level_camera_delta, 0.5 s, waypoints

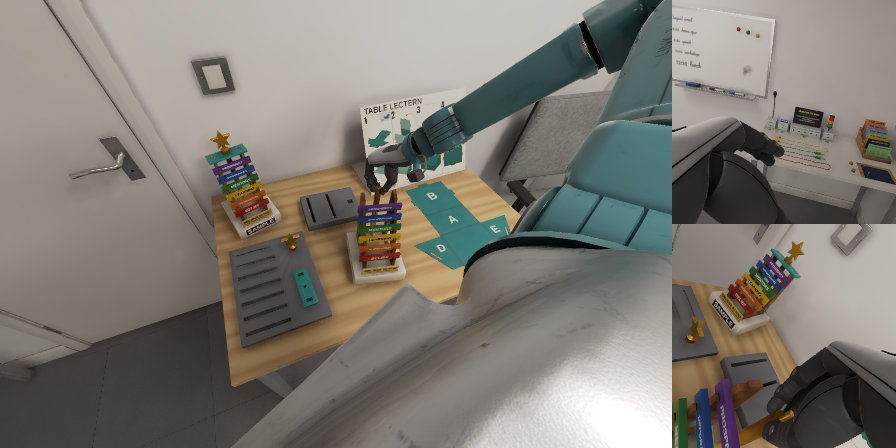R 105 442 475, -1 100 1, -75 -1 66, 7, tips 14 36 124, 22 57 125, 4 58 126. L -593 134 -140, -61 64 46, 63 4 77, 96, tips 15 12 123, 21 -106 124, 4 -106 125. Base. Head -42 51. Camera 1478, 0 77 63, 100 0 0

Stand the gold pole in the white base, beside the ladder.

R502501491499500500493t502516494i499490496m501493497 L500500500
